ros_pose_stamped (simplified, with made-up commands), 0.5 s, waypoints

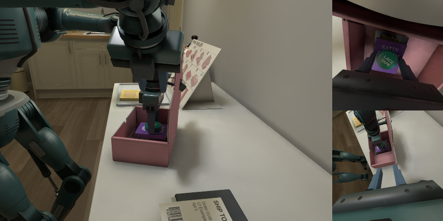R 579 -224 1056, -3 64 -77, 100 0 -3, 30. L 533 11 849, 0 0 -100, 1 -100 0, 66. Base. Camera 667 -641 1179, -13 91 -39, 99 16 3
right_pose: {position: {x: 0.5790, y: -0.2237, z: 1.0560}, orientation: {x: -0.667, y: -0.662, z: -0.229, w: 0.252}}
right_gripper: {position: 0.0304}
left_pose: {position: {x: 0.5332, y: 0.0105, z: 0.8494}, orientation: {x: -1.000, y: -0.007, z: -0.001, w: 0.002}}
left_gripper: {position: 0.0657}
base: {forward: 0.0000, left: 0.0000, turn_left: 0.000}

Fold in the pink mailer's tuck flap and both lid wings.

right_pose: {position: {x: 0.5789, y: -0.2236, z: 1.0557}, orientation: {x: -0.667, y: -0.662, z: -0.229, w: 0.252}}
left_pose: {position: {x: 0.5061, y: 0.0114, z: 0.9057}, orientation: {x: -0.998, y: -0.040, z: 0.031, w: -0.028}}
left_gripper: {position: 0.0624}
base: {forward: 0.0000, left: 0.0001, turn_left: 0.000}
